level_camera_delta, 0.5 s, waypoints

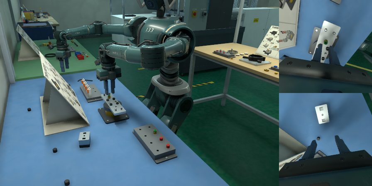R -478 450 1358, 0 100 -1, 9 1 100, 58. L -145 448 994, 0 100 -1, 84 0 54, 21. Base. Camera 556, 0 42 91, 100 -1 0

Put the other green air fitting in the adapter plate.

R500499500 L626501361500500500505 B500500500
